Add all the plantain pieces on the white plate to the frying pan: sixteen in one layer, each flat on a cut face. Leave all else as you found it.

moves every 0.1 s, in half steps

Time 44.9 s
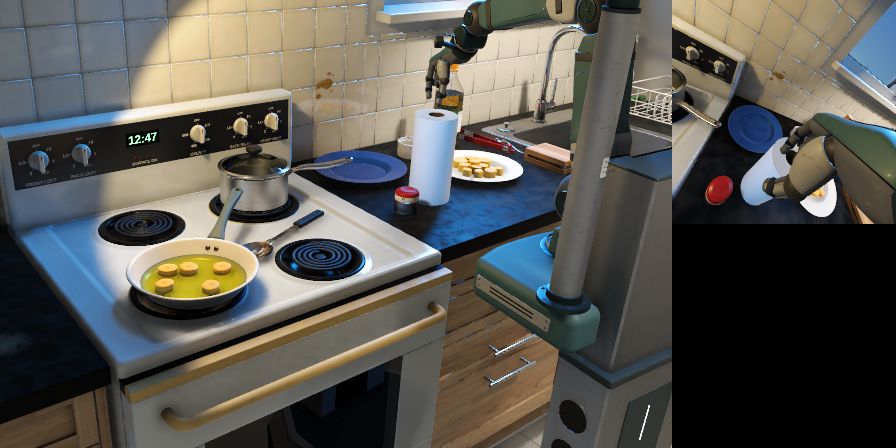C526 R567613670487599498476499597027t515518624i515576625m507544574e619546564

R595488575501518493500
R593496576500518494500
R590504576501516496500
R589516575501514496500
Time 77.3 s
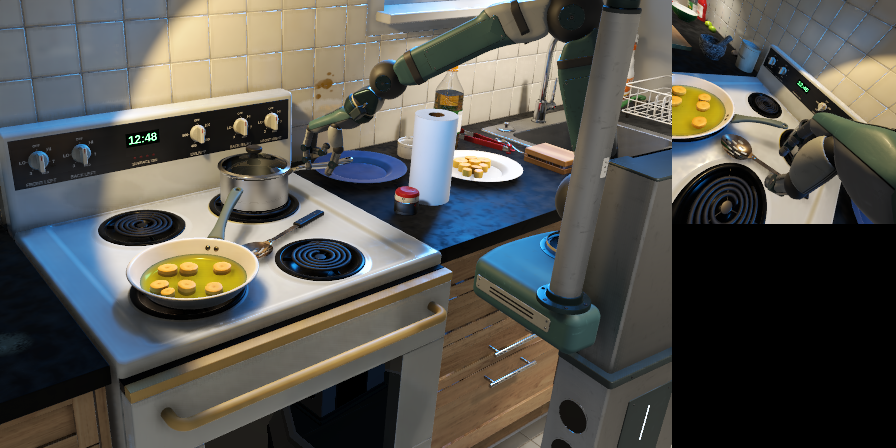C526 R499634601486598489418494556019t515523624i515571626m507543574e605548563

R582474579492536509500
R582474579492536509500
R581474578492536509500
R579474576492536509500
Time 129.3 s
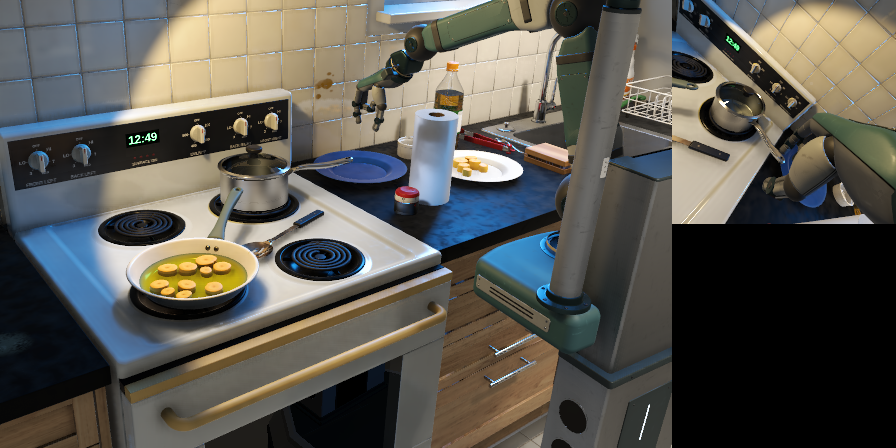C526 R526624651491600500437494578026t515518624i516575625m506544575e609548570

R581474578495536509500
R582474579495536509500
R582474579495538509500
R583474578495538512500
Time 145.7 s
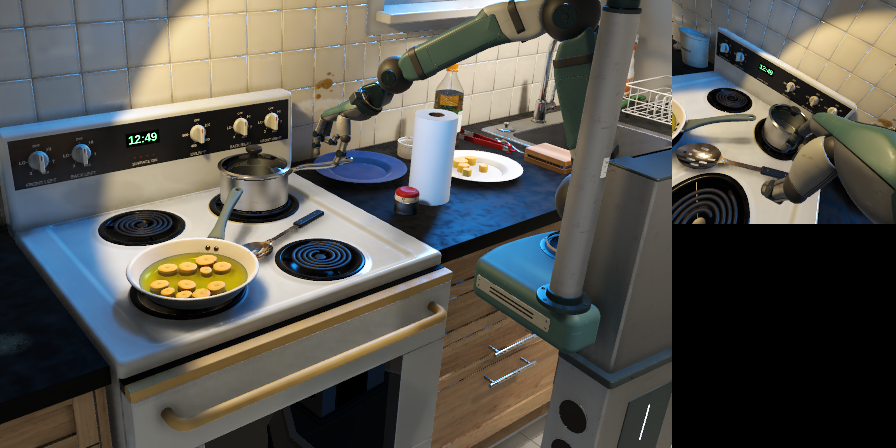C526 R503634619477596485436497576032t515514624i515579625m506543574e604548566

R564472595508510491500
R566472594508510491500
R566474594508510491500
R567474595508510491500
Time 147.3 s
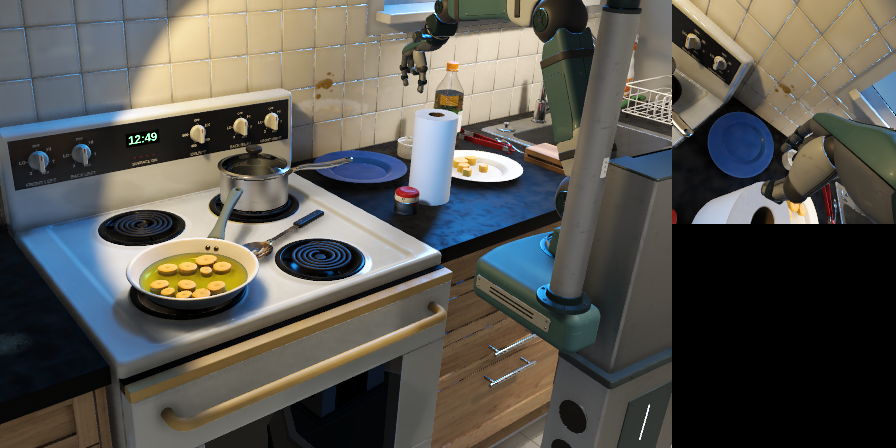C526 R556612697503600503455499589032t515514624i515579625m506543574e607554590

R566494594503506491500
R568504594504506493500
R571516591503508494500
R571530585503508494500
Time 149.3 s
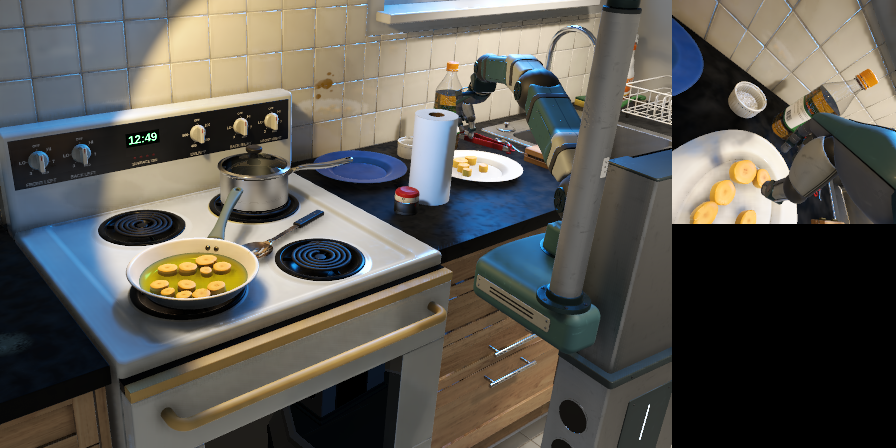C526 R603658750512599502475501597032t515514624i515579625m506543574e616600634

R500500500
hold
hold
R500502500501498499500
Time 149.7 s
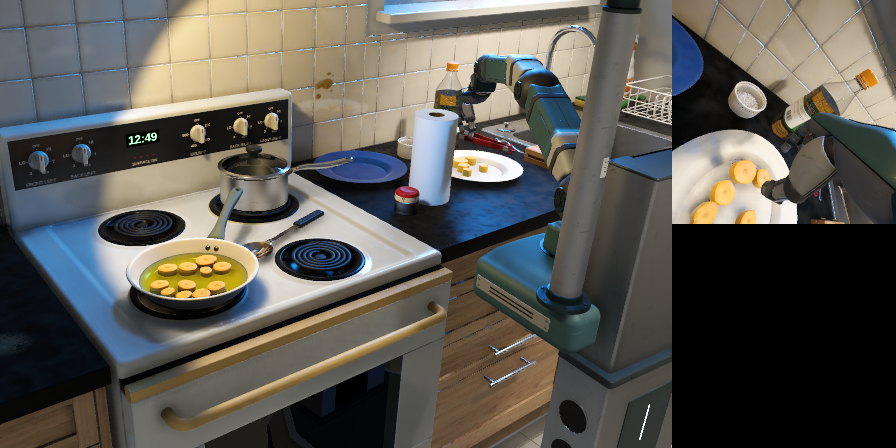C526 R603658750512599502475501597032t515514624i515579625m506543574e616599634

R500502500504494496500
R499504499505488491500
R497508497505484488500
R496512499508478486500
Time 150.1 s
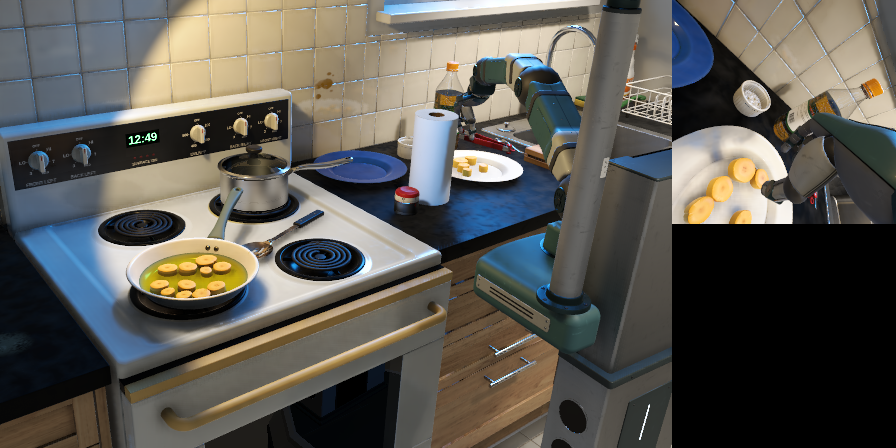C526 R603660750518598507466499594032t515514624i515579625m506543574e616597633

R496518499509474481500
R496524499511474480500
R496528499511474480500
R497538497509476481500
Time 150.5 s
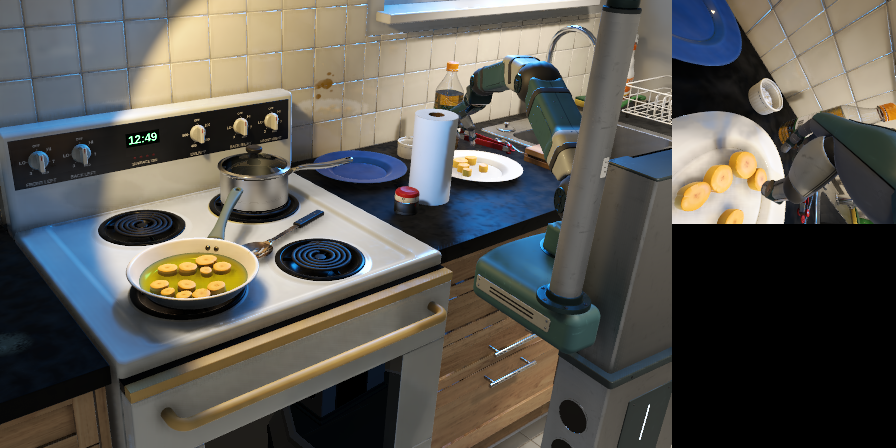C526 R603665750530594519448499585032t515514624i515579625m506543574e615595632

R497550497509480484500
R499556499505488491500
R500556500
R500548500
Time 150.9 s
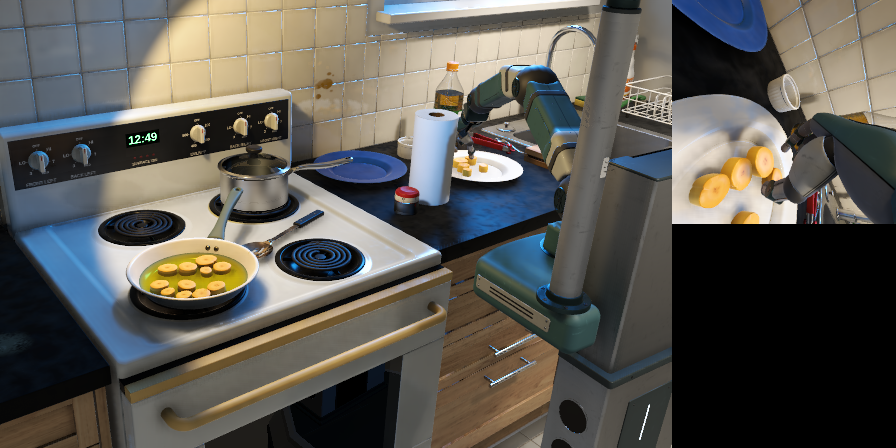C526 R603676750534591524442500581032t515514624i515579625m506543574e614597633

R500538500500500500500
R497524500
R497516497
R497508497
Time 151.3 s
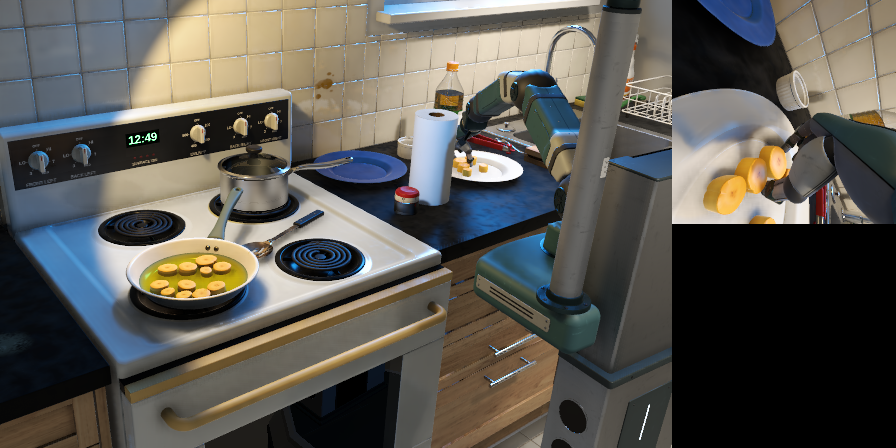C526 R602681750534591525442499581031t515514624i515578625m506543574e614600634

hold
Ri500502500
Rt500505500i500495500
hold
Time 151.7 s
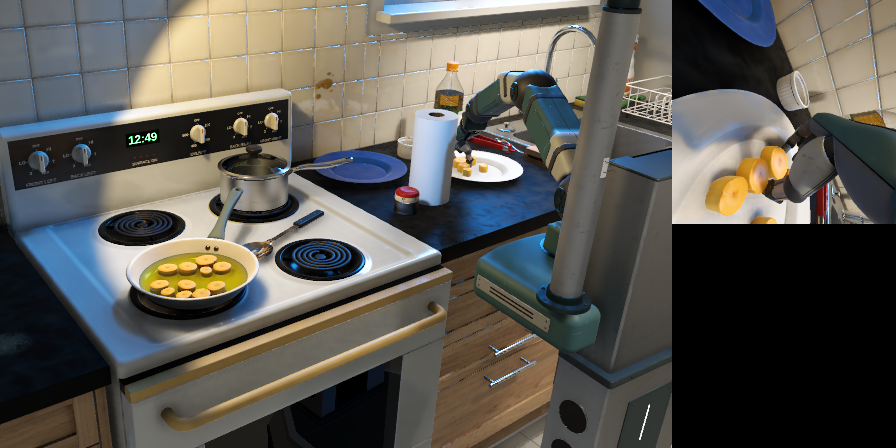C526 R602681750533591525442499581028t515516624i515576625m506543574e614600634

Rt500505500
Rt500504500i500496500
Rt501500500i500499500
Rt500504499i500496499m500500499
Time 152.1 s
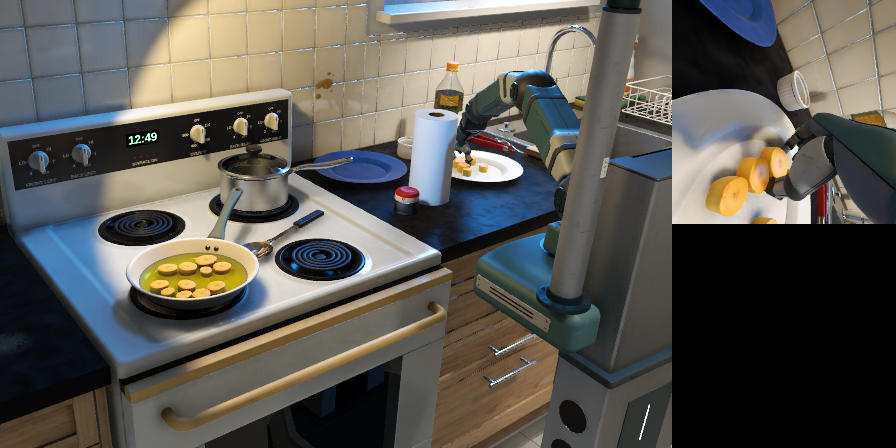C526 R602682750533591524442500581025t515518625i515574625m506543574e614600634

Rt500506499i501494499m500500497
hold
Rt500506499i501494499m500500497
Rm500500497
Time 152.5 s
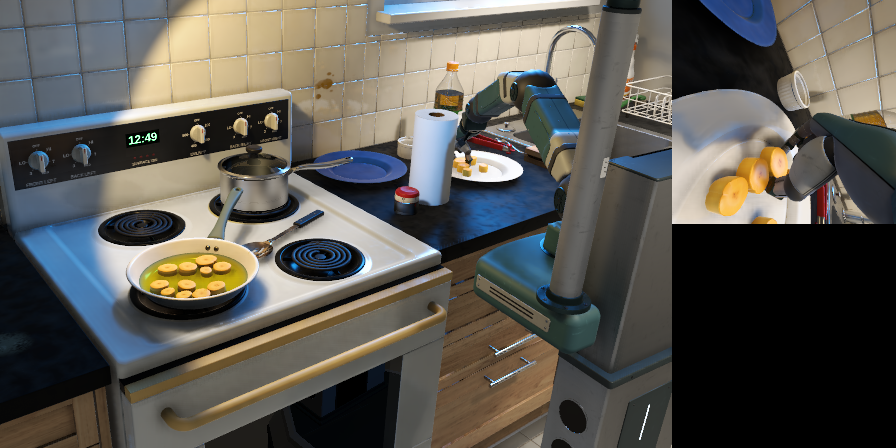C526 R602682750533591524442500581023t515520624i515573625m506543571e614600634

Rm500500497
Rm500500497
hold
R500492500m500500497
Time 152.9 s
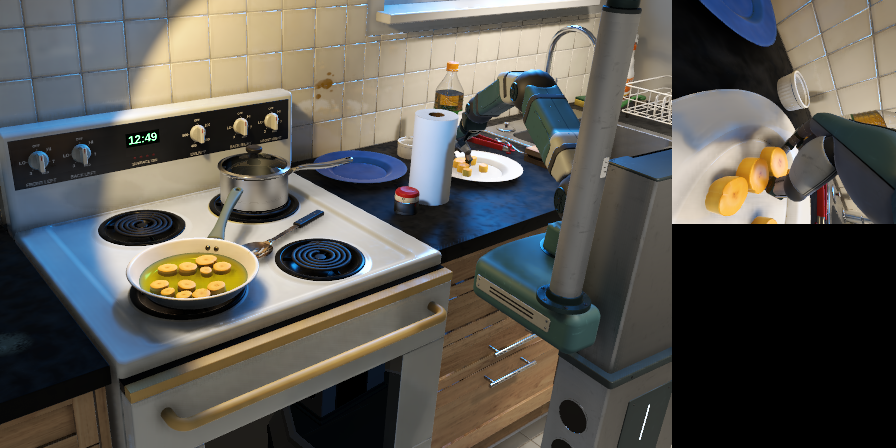C526 R602681750534591524442500581023t515520624i515573625m506543567e614600634

R500482500
R501464493
R505448483m500501498
R514436464
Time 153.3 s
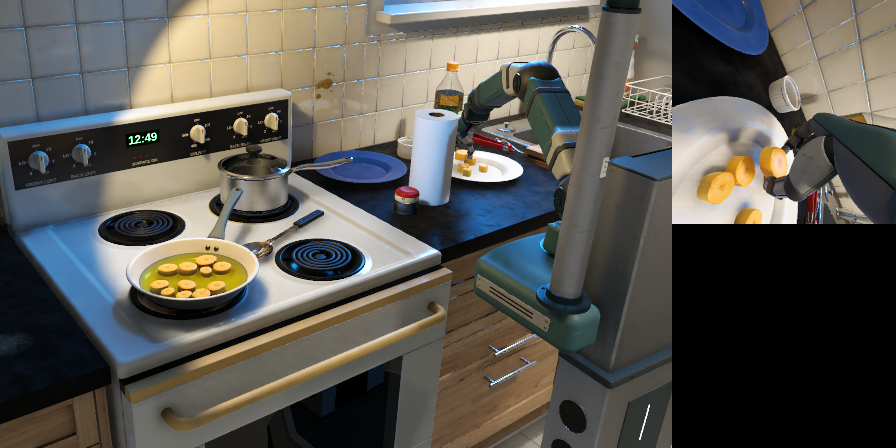C526 R603673748534591525442499581024t515520624i515573625m506544565e614595632

R529436442500502500500
R540438425500504500500
R547442418499506499500
R551446416497506500500
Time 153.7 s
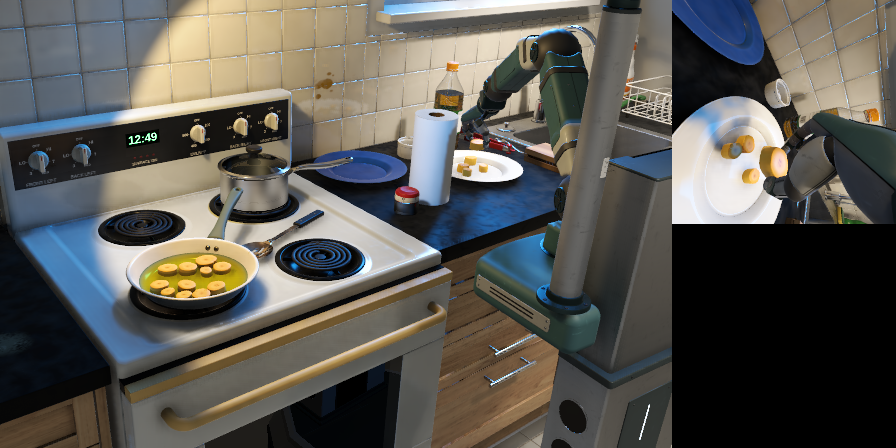C526 R611660732535591524444499583024t515520624i515573625m506544564e618576620

R554450413497508500500
R552452412499508501500
R553454410500508500500
R552456409499508499500
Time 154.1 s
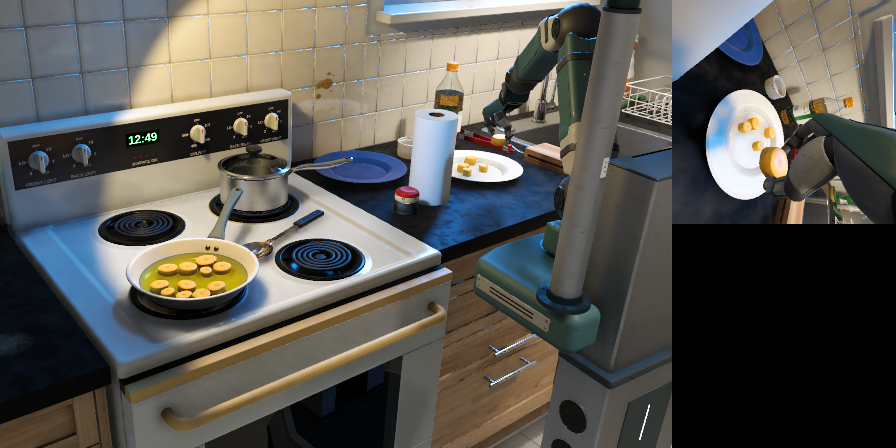C526 R621650713536591523449499586024t515520624i515573625m506544564e622561603

R548458408497508500500
R545458405497508500500
R542460402497508500500
R535462401497508500500
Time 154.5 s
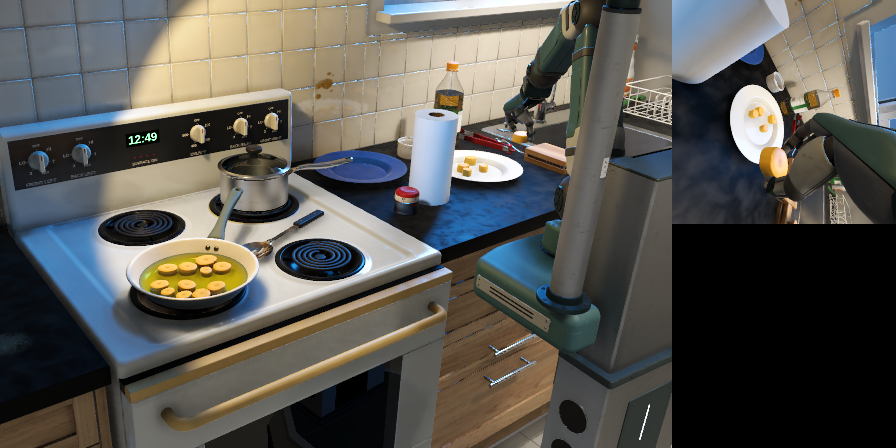C526 R630642693537591520454499589024t515520624i515573625m506544564e624551584

R523464399
R502468398
R475474400500494500500
R447484413499486499500
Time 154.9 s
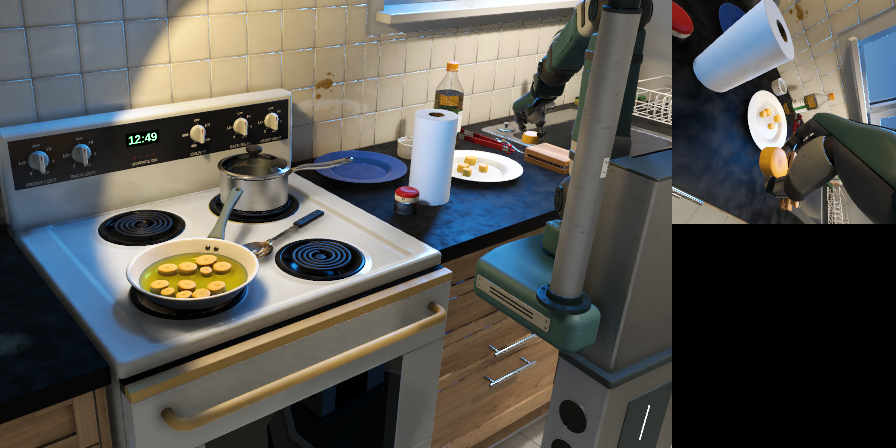C526 R628636672537591521453499588024t515520624i515573625m506544564e624546562

R423494431497480500500
R405504447497476500500
R395512460499472501500
R390514466499470501500
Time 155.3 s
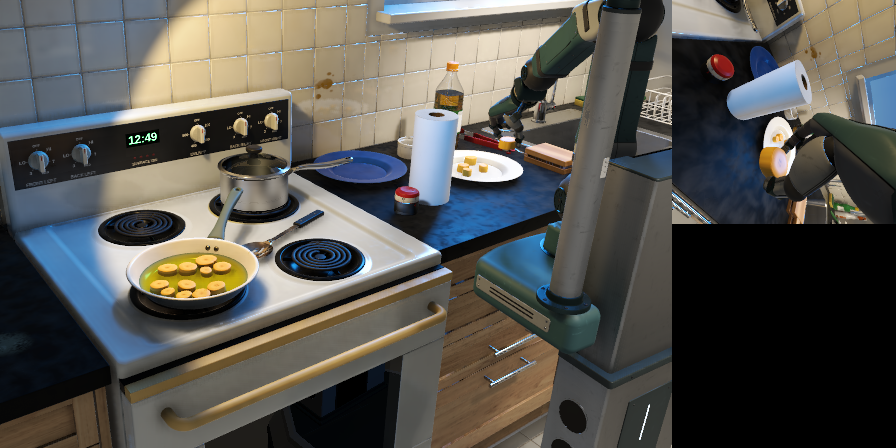C526 R609637661533591527438500578024t515520624i515573625m506544564e624546551

R386516470499470501500
R383516473499468501500
R384518471499468501500
R386518467499470501500
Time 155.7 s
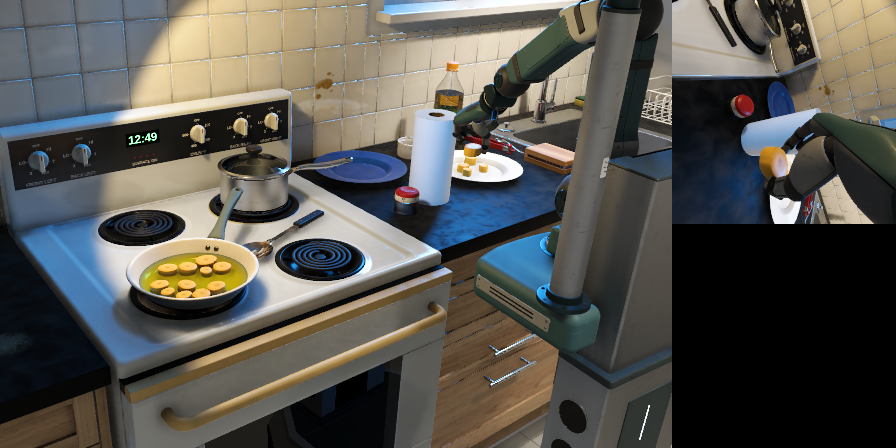C526 R586640656527590533422500563024t515520624i515573625m506544564e625546552

R387516460499470501500t501506499
R389514452499468501500
R392510443499468501500
R397508434499470501500
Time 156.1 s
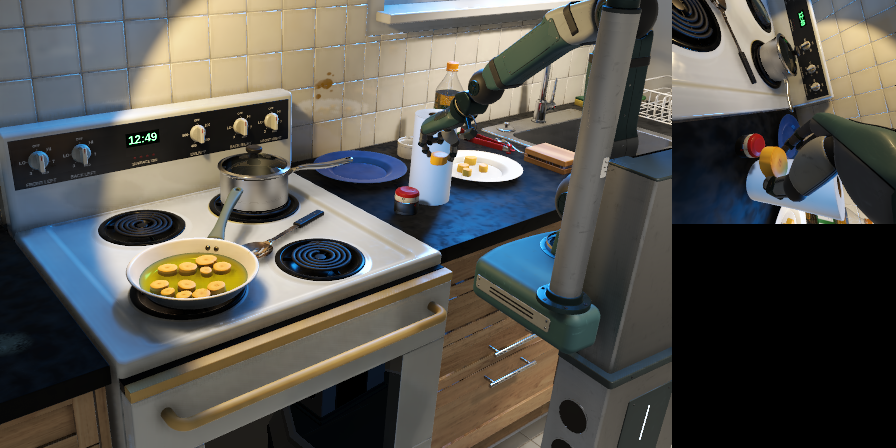C526 R565643646520591538411501545024t516520624i515573625m506544564e624546555

R403506428499470501500
R408504423499470501500
R411502417499468501500
R412502413499468501500
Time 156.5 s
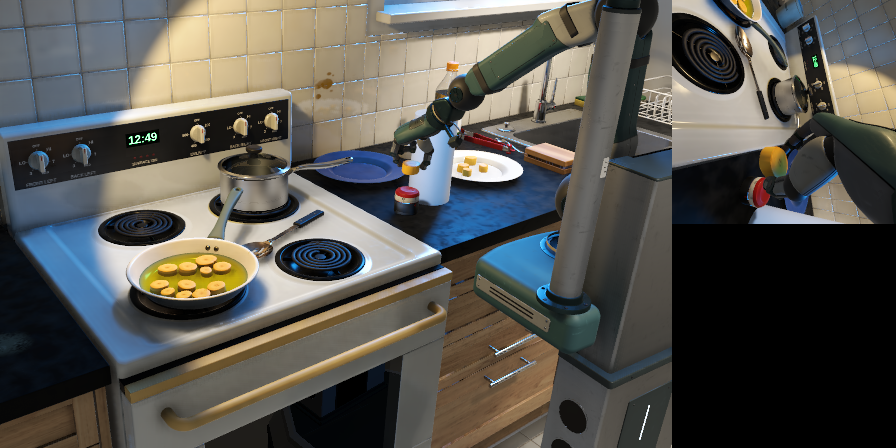C526 R547644631511591541403501524024t516520624i515573625m506544564e624546555

R415502412499468501500
R414502414499470501500
R411504417499470501500
R409506418499470501500
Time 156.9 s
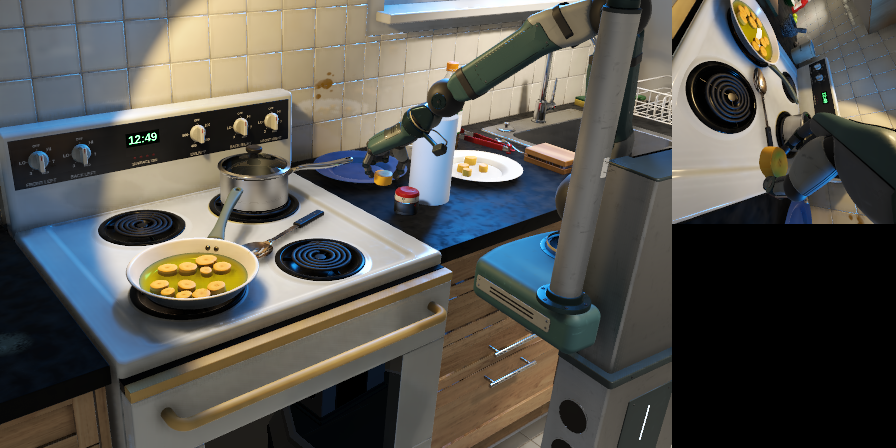C526 R530644614502591542400501503024t516520624i515573625m506544564e621546557

R407506421499472501500
R404506424499474501500
R404510427499476501500
R403512428499478501500
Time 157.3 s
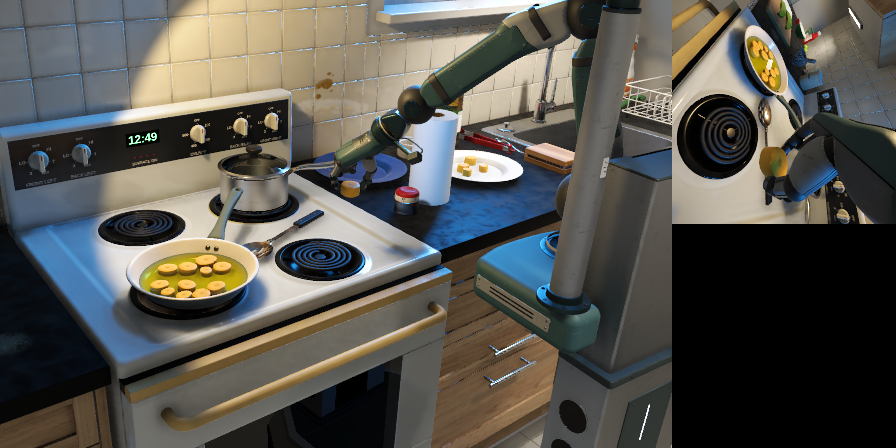C526 R511646600495591542401501485024t516520624i515573625m506544564e612546560

R401512430499478501500
R401514430499480501500
R403518431500480500500
R406520431500482500500
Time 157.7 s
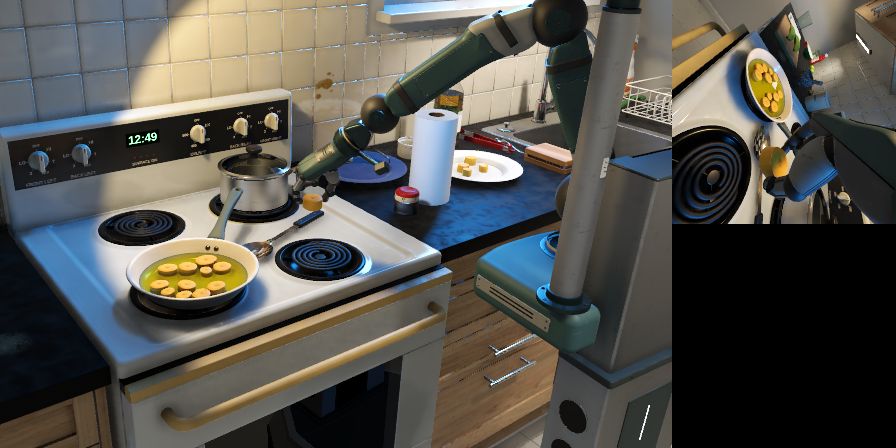C526 R492649587489591540404501471024t516520624i515573625m506544564e597550562

R406522428499482501500
R408524428500484503500
R410526427500484503500
R417528428499486501500
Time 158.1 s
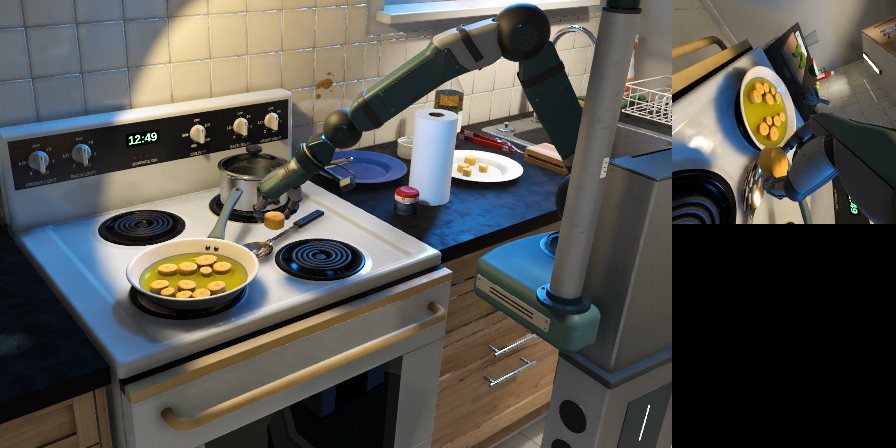C526 R473654573484591539408501461024t516520624i515573625m506544564e582556560

R425528433499486501500
R438526440500488500500
R452524449500490500500
R466518463500494503500
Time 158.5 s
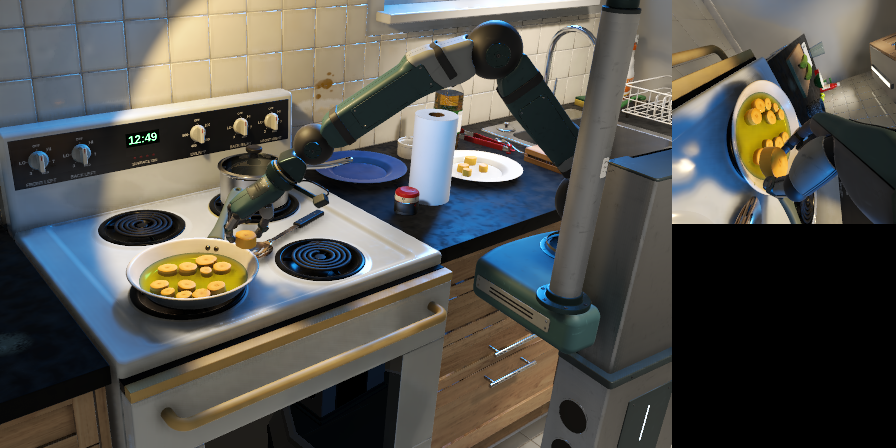C526 R461659562482591537411501454024t516520624i515573625m506544564e571564557

R479512475500496503500
R490506488
R497504494
hold
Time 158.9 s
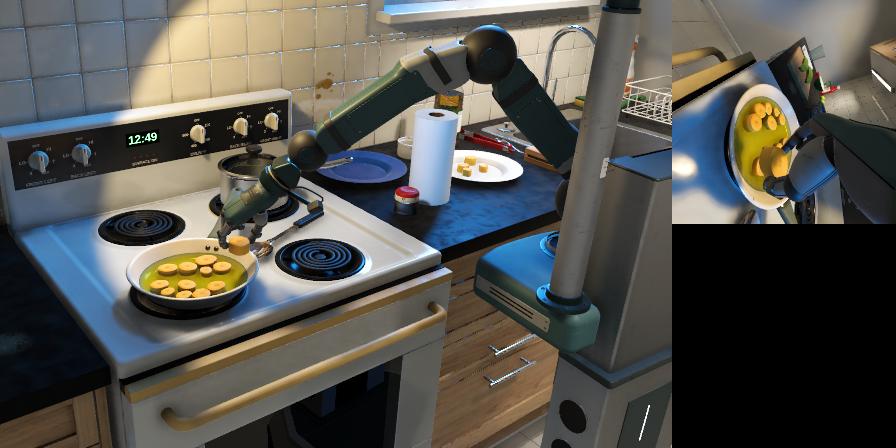C526 R459661560481591537412500453024t516520624i515573625m506544564e568566556

hold
hold
hold
R493506490500498500500
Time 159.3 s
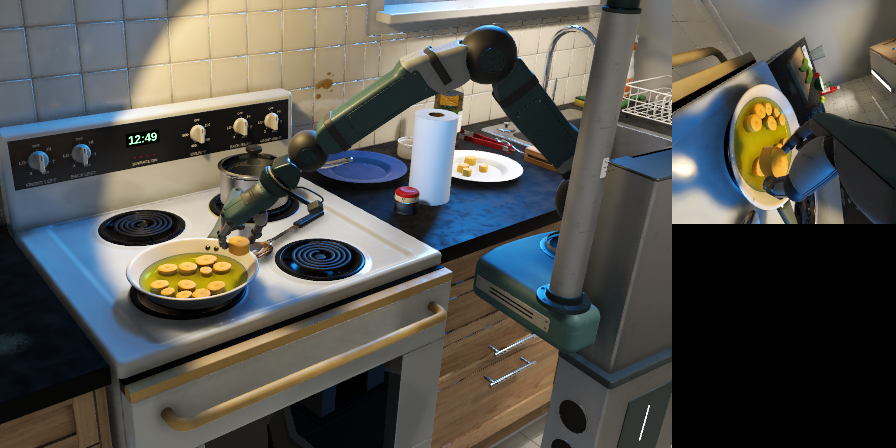C526 R459661560480591537412500453024t516520624i515573625m506544564e568566556

R484514482
R476530475500496500500
R475546474500496500500
R484554482
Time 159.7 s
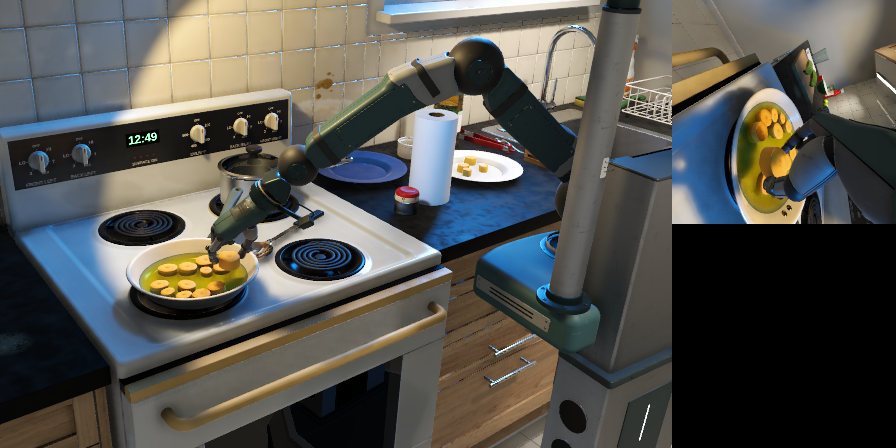C526 R454668555480591536413501450024t516520624i515573625m506544564e563570555

R494554492
R497544500
R497532506
R498518511500502500500
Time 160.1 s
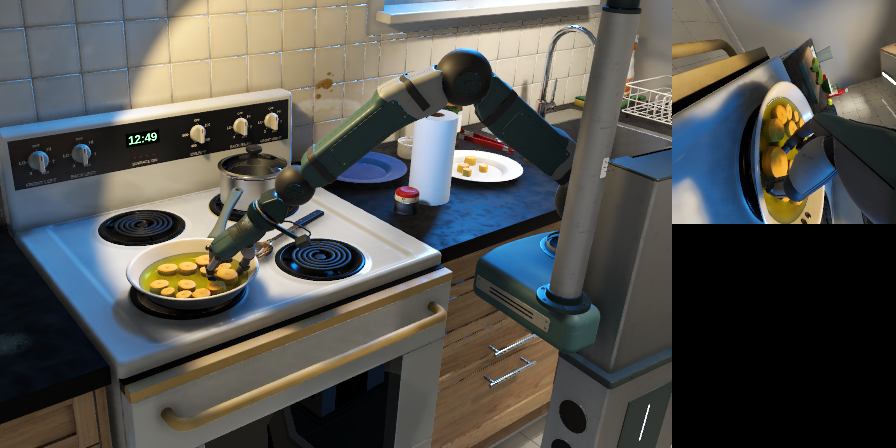C526 R453677556480591536413500451024t516520624i515573625m506544564e559575554

R498506511
R499500507t500504500i500497500m500500503
Rt499500500i500501500m500500506
R500500503t500497500i500504500m500501507
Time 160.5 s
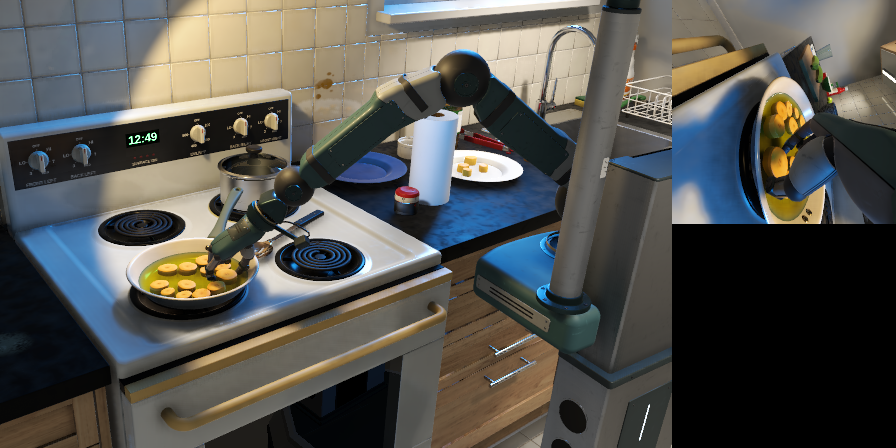C526 R453677557480591537413500451025t515519624i515574625m506544568e558576555

Rt500497500i500504500m500500506
Rt500497500m500499505
Rt500499500
hold
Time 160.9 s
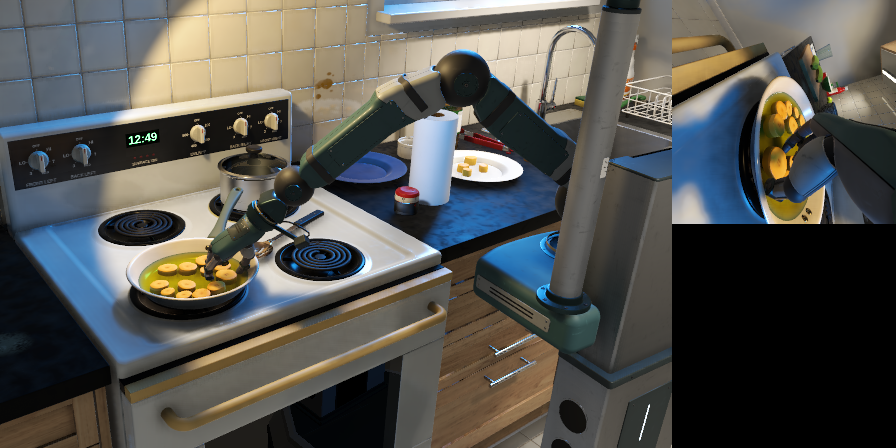C526 R453677557480591537413500451028t515517624i515577625m506543574e558576555

Rt500499500
hold
hold
R500488500
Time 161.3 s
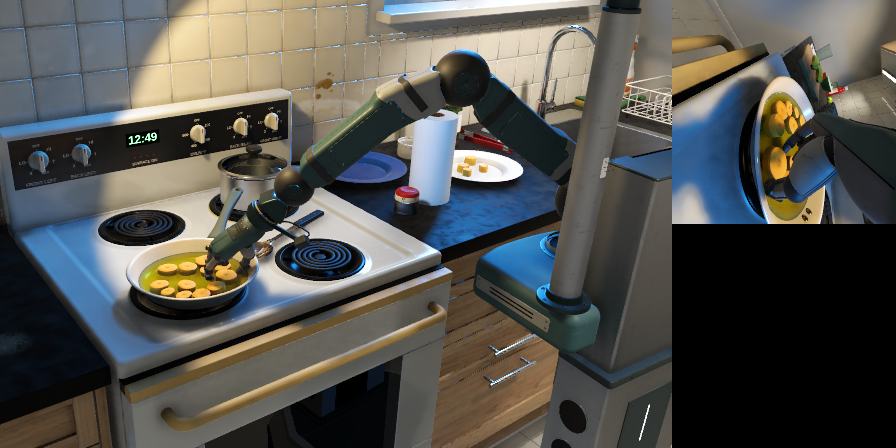C526 R453677557480591537413501451028t515517624i515577625m506543574e558576555

R501472501t500498501
R504450504499502501500t500499500
R512434511
R524424530500504500500t500501500
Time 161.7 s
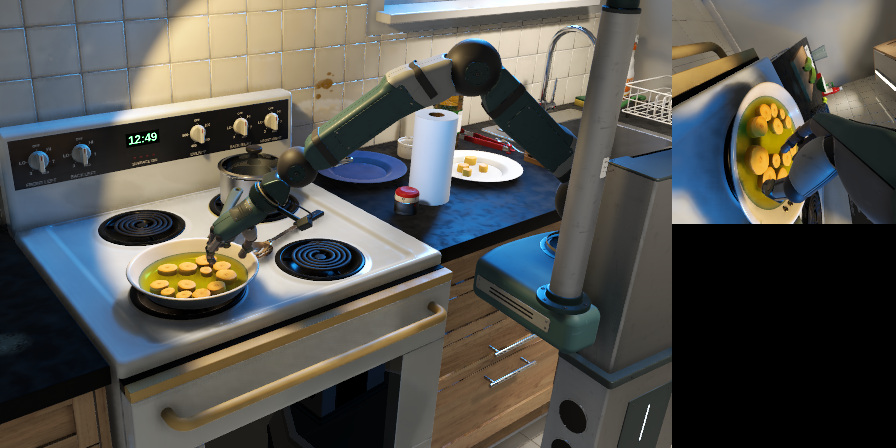C526 R454666559480591537412500452029t515516624i515577625m506543574e562571555

R539422550500508500500
R553432566500512500500
R561444579499514499500
R564456584499518499500
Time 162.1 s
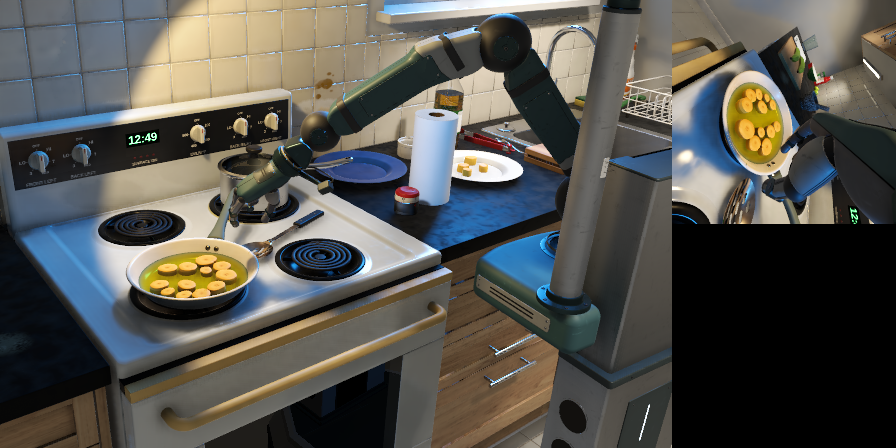C526 R466652573483591538408499461029t515516624i515577625m506543574e575561559

R565464585499518499500
R567468587499520499500
R568470591496522499500
R567472592496524499500
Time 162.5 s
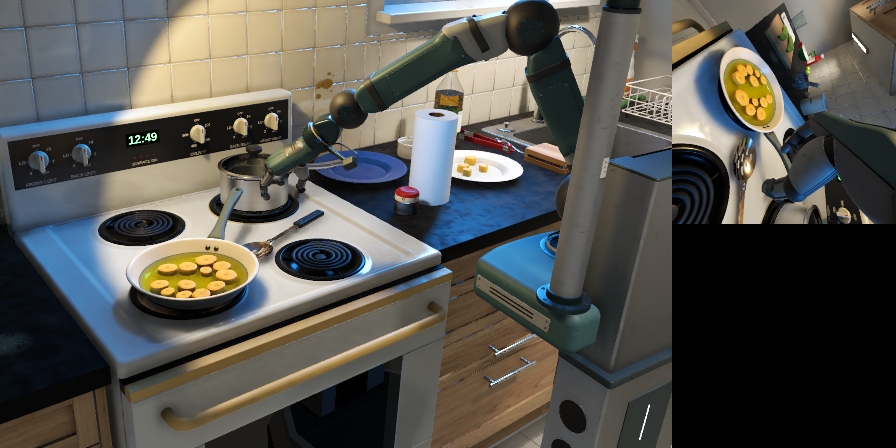C526 R480646590489592538403499475029t515517624i515577625m506543574e587554563

R567470592496526499500
R568470591494528500500
R568470591493528499500
R568470591493528499500
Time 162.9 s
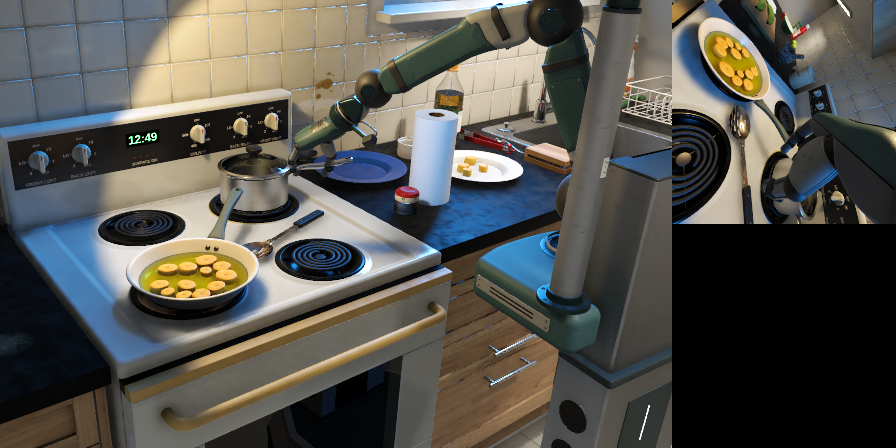C526 R494640608497594535400498495029t515517624i515577625m506543574e597550565

R567468592494530500500
R568468594494530500500
R570468592494532500500
R570468592493532502500
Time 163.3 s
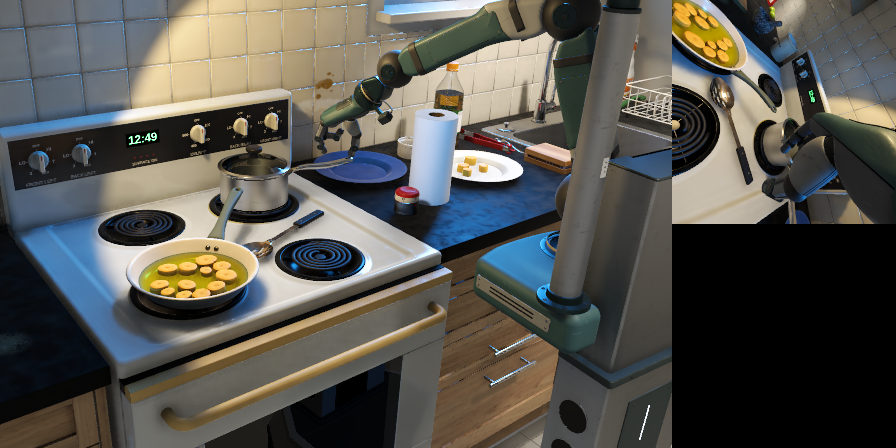C526 R509633626503595530402498518029t515517624i515577625m506543574e604548566

R570466592493532502500
R570468592493532502500
R568468594493534502500
R568468594493534504500
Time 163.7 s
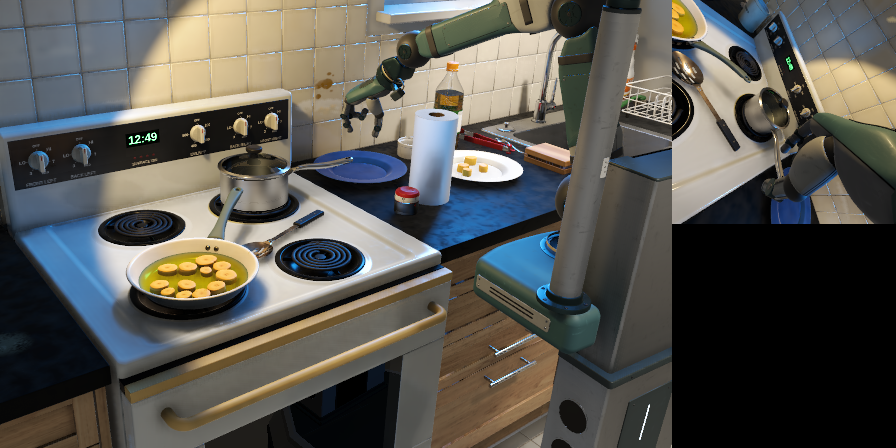C526 R523626644508597523409497541029t515517624i515577625m506543574e609548568

R571466594493534504500
R573468592494534503500
R573470592494532503500
R571472594494532503500
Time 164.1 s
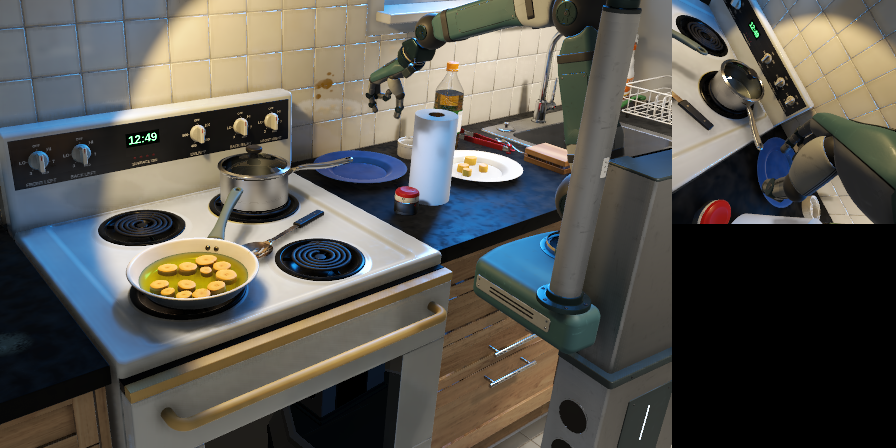C526 R537620663509598516421497562029t515517624i515577625m506543574e610548571

R573472592493532504500
R574474594495532506500
R575476592496532504500
R575480592496530504500
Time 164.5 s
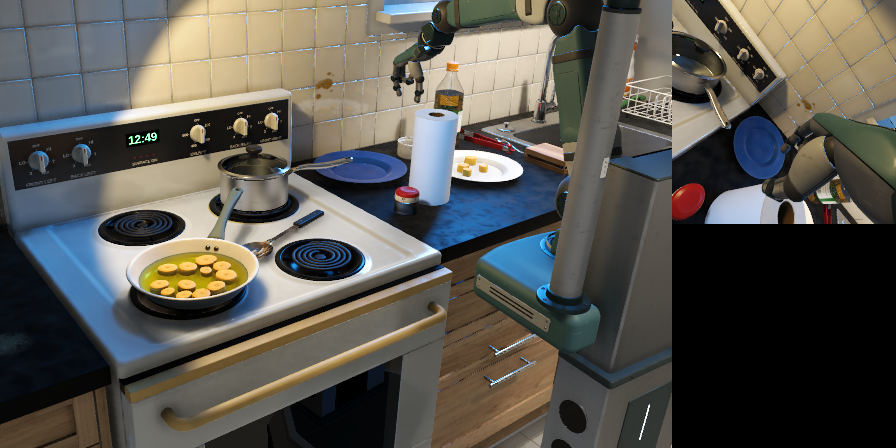C526 R552614681509599509438498579029t515517624i515577625m506543574e610550578

R575482592496530504500
R575486592497530506500
R575492592497528506500
R577500591497526506500
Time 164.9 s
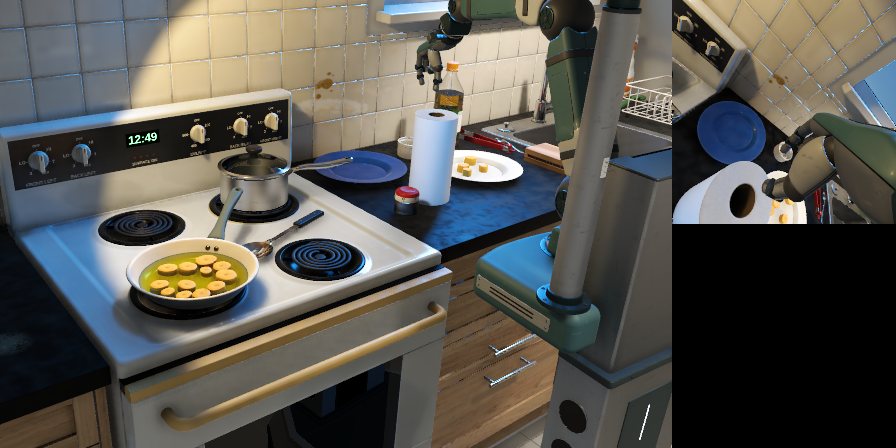C526 R567612700506600504456499590029t515517624i515577625m506543574e610554589

R577506591496526504500
R577516588499524504500
R575526587499522504500
R574538582499520504500
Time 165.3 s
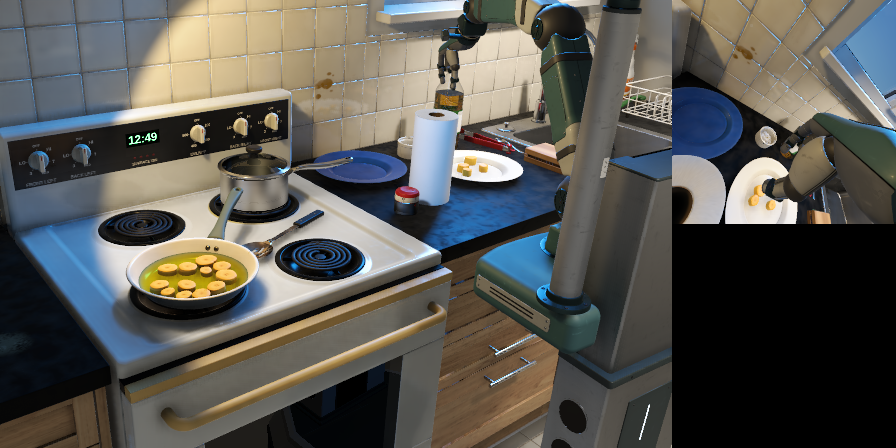C526 R582616718503600501473500596029t515517624i515577625m506543574e611561603

R571548580500518503500
R566560576500516503500
R562566569500514503500
R560574564501512501500
